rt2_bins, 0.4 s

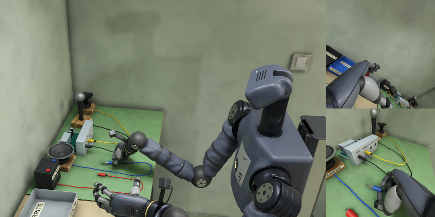R 582 -325 11, 45 14 -88, 6 -99 -12, 10, tips 17 29 106, 17 65 108, 6 44 74, -10 40 66, -21 39 59. L 525 190 352, 27 -95 -18, -96 -28 0, 96, tips 15 12 123, 21 -106 124, 4 -106 125, -13 -107 122, -28 -104 102. Base. Camera 461 1052 1128, -5 -85 -52, -100 3 5

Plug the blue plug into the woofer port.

0 133 128 119 127 128 127 229 128 128 128 128 128 128 128 128 128 128 128 128 128 128 128 128 128 128 128 128 128 0 128 128 128 128 128 128 128 128 128 128 128 128 128 128 128 128 128 128
